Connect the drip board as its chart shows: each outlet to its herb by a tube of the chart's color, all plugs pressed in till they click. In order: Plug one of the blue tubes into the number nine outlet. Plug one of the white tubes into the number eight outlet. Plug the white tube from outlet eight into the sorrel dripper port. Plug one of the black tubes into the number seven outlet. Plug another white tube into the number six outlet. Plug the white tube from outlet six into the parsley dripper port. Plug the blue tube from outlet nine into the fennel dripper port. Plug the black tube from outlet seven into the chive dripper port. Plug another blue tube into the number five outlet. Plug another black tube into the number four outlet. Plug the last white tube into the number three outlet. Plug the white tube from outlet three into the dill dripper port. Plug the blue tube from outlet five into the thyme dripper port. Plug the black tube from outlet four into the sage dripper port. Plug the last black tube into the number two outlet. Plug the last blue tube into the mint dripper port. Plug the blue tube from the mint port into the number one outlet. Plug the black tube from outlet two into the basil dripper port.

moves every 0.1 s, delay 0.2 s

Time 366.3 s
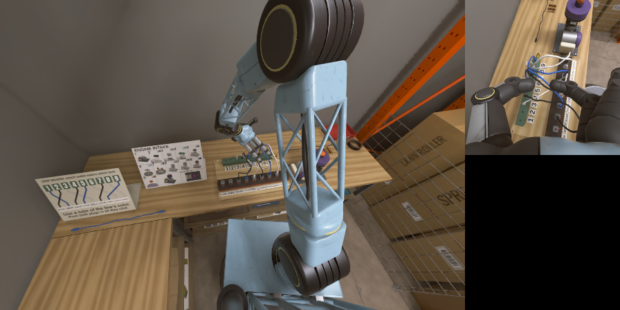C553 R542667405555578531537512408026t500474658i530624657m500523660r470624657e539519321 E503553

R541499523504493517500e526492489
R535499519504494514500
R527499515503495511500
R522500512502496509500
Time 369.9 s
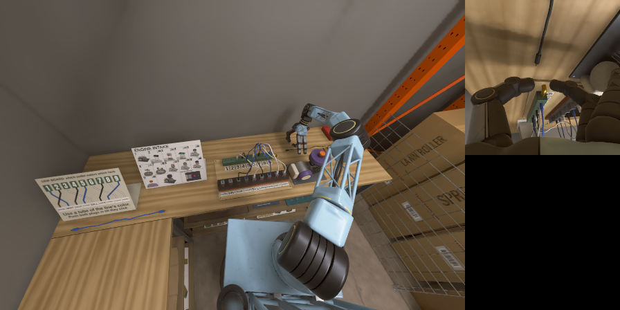C553 R616732451472592474537485408026t500474658i530624657m500523660r470624657e625621364 E503553

hold
hold
hold
hold
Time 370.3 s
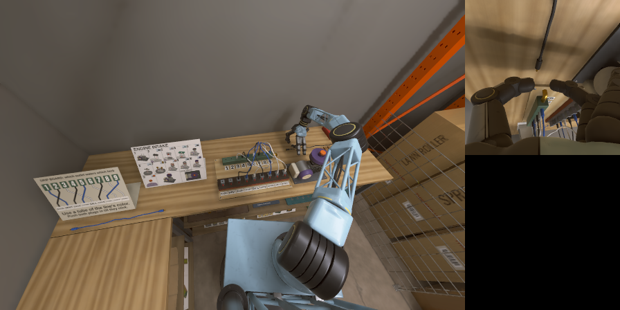C553 R616734451472592474537485408026t500474658i530624657m500523660r470624657e626624364 E503553

hold
R500513500500502500500
R501526500500503500500
R501532500500503500500
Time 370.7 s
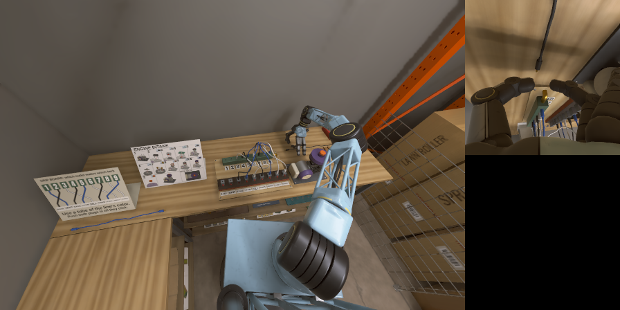C553 R616734451472592474537485408026t500474658i530624657m500523660r470624657e626624364 E503553

R501528500
R500522499
R500515500501501499500
R500507500
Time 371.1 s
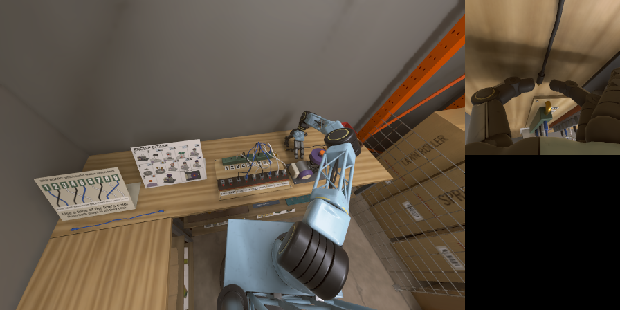C553 R617746451471592475534485407026t500474658i530624657m500523660r470624657e624633365 E503553

R501505499t500499502
R501504499499500500500
Rt500498503
Rt500497504
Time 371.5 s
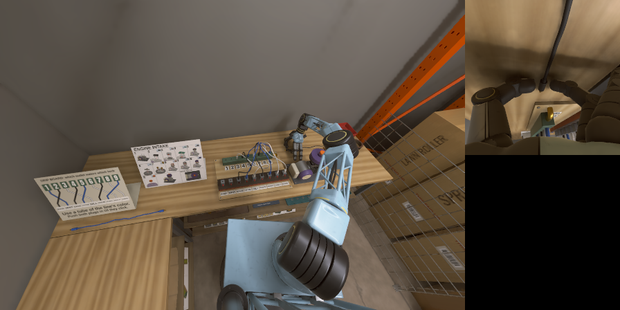C553 R616750452471593476533486407024t500476656i530624657m500523660r470624657e624635365 E503553

Rt500499503m500498500
Rt500503502m500495500
Rm500495500
Rm500495500
Rt500502502m500495500
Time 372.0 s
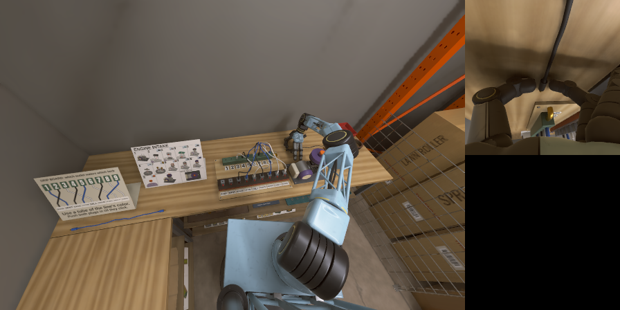C553 R617749452471593476533486407020t500477656i530624657m500520660r470624657e624635365 E503553

Rt500502502m500495500
Rm500501500
Rt500503501m500502500
Rt500503501m500502500
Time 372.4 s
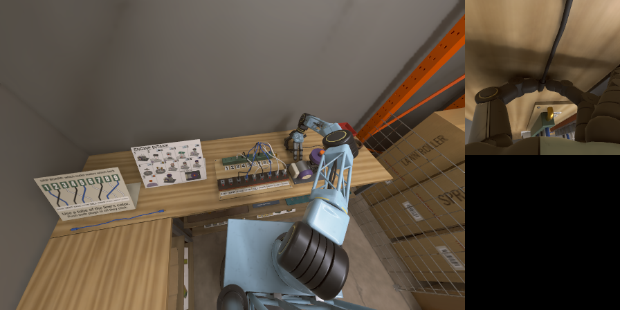C553 R617749452471593476533486407011t500481657i530624657m500515660r470624657e624635365 E503553

Rt500503501
Rt500503502
hold
Rt500502499i500497502m500490495r500498502
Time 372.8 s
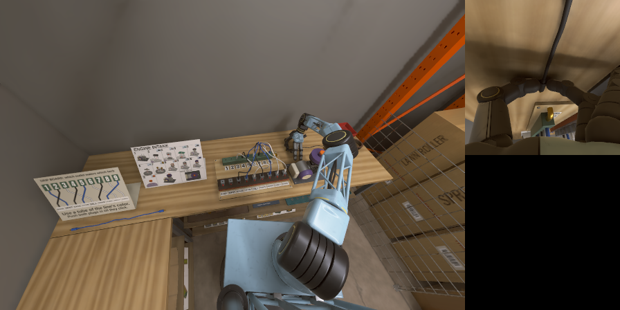C553 R617750452471593476533486407010t500484656i530624657m500517660r470624657e624635365 E503553

Rt500507495i500493506m500481489r500494505
Rt500512492i500493506m500475484r500493506
Ri500492506m500477486r500492506
Rt500514493i500492506m500476486r500492506
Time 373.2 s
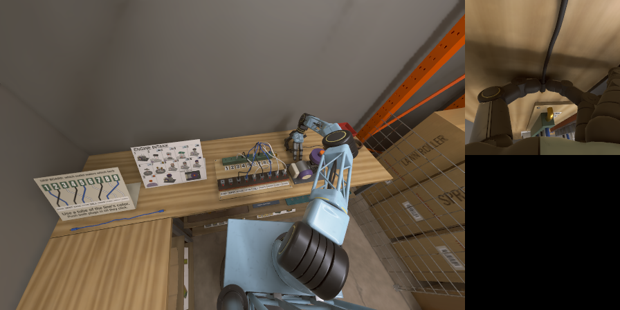C553 R617750452471593476533486407007t500485656i530619662m500515659r470620661e624635365 E503553

Ri500492506r500492506
Ri500492505m500476485r500492505
Rt500514492i500492505r500492505
Ri500492505r500492505
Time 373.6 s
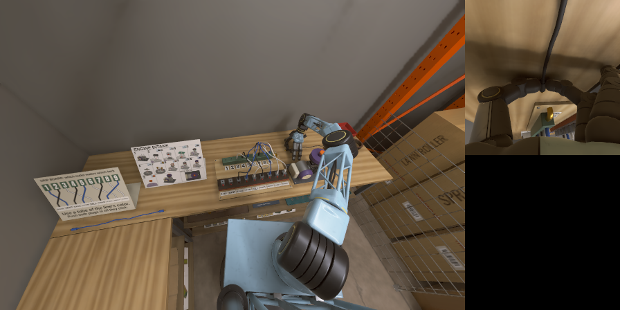C553 R617750452471593476533486407007t500485656i530611668m500515660r470612668e624635365 E503553

Ri500492505r500492505
hold
hold
hold
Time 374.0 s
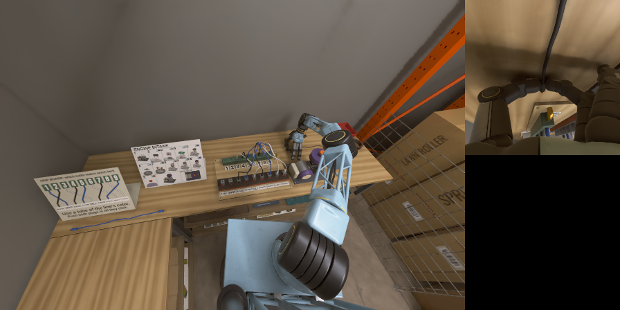C553 R617750452471592475533485407007t500485656i530608670m500515660r470602674e624635365 E503553

R499500500
R498497501
R498492501
R499487500t500514491i500494503
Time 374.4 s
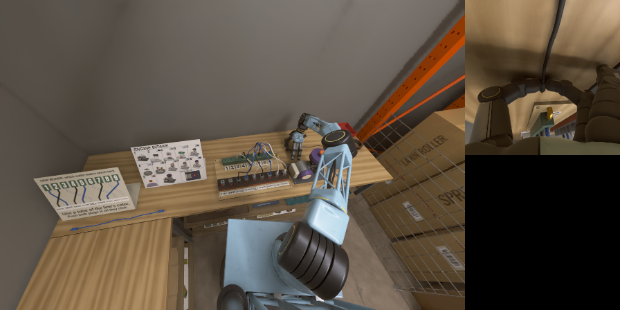C553 R617749451471592475533485407007t500485657i530606671m500515660r470600675e623635365 E503553

R501481499t500513492i500495502m500478487
R501478500t500510494i500495502m500483490r500498500
R500485500t500506496i500494503m500489494r500498501
Ri500494502m500490494r500498501
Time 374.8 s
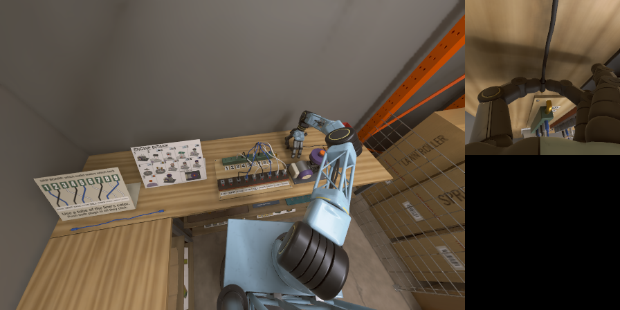C553 R616743451471592475533485407006t500485657i530598675m500514660r470599675e625631364 E503553

Ri500496501r500497501
R500500500i500499500r500499500
hold
R499497500i500502500m500490495r500499500
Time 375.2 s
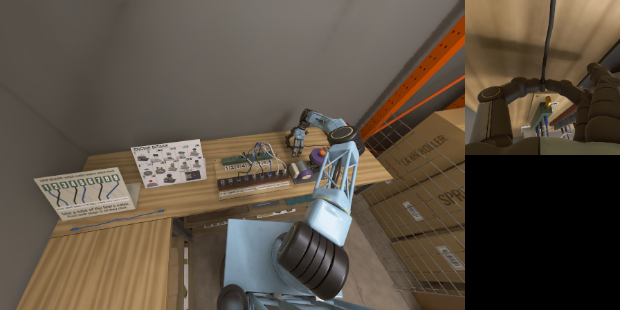C553 R616740451471592475533485407007t500485657i530592677m500514660r470595676e626628364 E503553

R498486500
R495472499
R488459498
R480452497
R474449497t500507496m500489494
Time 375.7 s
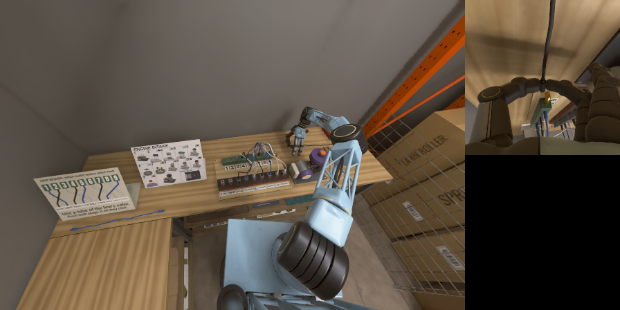C553 R615734451471592475533485407007t500485657i530594677m500514660r470594676e627623363 E503553

R470450496t500508495i500500499m500486493e497458495
R467451496t500510494m500484491e497463494
R465453496t500511493m500481489e500473493
R462456496t500513492i500501500m500479487e497476495
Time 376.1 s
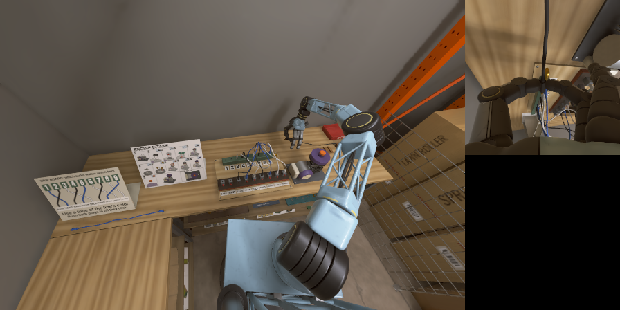C553 R605713450471593476533486407006t500485657i530594677m500514660r470594676e628605360 E503553

R459459497t500514490m500477485
R454462498
R452467497t500516490m500475485
R450473497
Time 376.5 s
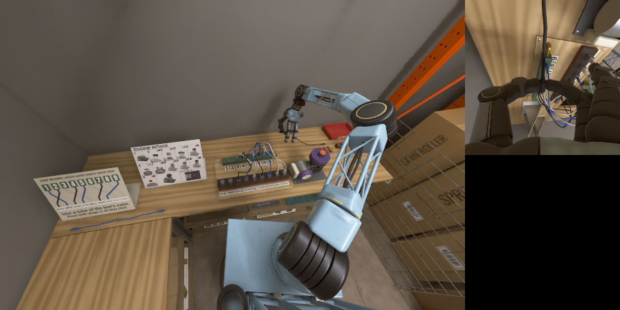C553 R588694449471593476533486407006t500485657i530595676m500514660r470594676e626592357 E503553

R446478498
R444484498
R443490497501500500500t500515490i500499500m500477485e483494508
R444497497507498497500t500513491m500479487r500499500e483487504
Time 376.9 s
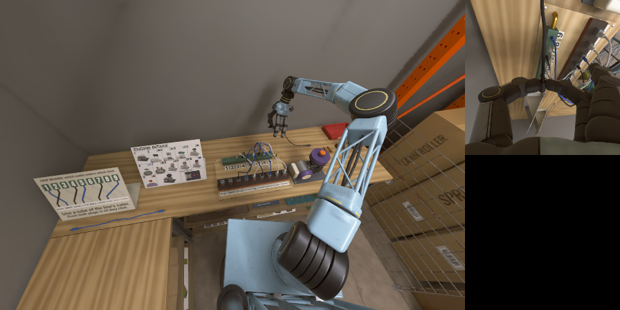C553 R566681447471593475533485407006t500485657i530595676m500514661r470594676e619583359 E503553

R446504496513495493500t500510494i500496501m500484491r500496501e478475500
R451507495519493490500t500509494i500498501m500486492r500498501e473463495
R458509494523491487500t500511493i500500501m500483490r500501500e468456492
R465509494524491485500t500512492i500502500m500481488
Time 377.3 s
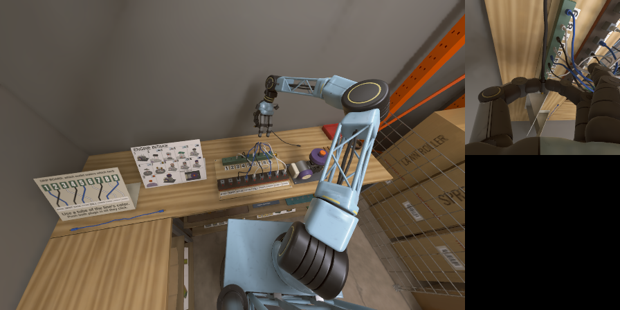C553 R542680446477596484536492407006t500485657i530593677m500514661r470593677e610576361 E503553

R469510495523491484500t500514491m500479486
R472510495520492484500t500515490i500501499m500476485
R476509495518493485500t500516489m500475483r500501500
R479509495517494485500
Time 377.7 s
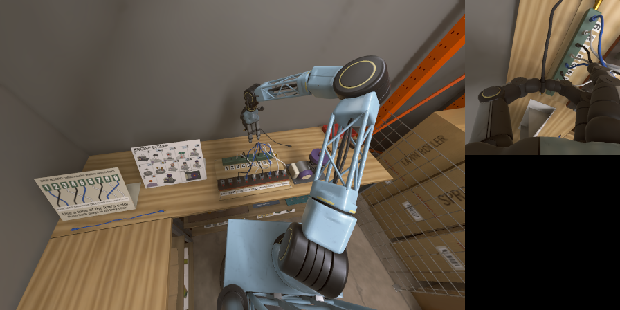C553 R526685445498599515549514414006t500485657i530594677m500514661r470593677e593558358 E503553

R481509496516494485500
R481510496515494484500
R481512495515495483500
R480513495516495483500
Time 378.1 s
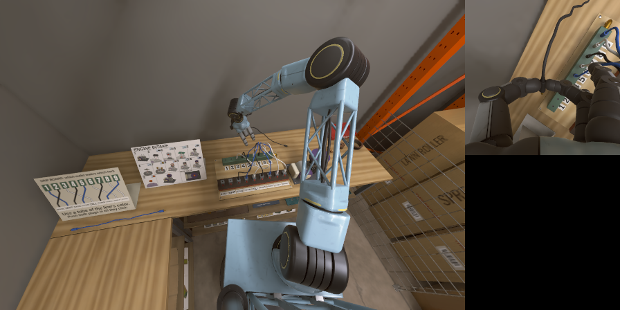C553 R517689443516590539561522424006t500485657i530594676m500514661r470595677e568549357 E503553

R479515495516495481500
R479516494516496480500
R478517492516496479500
R478519490516497478500
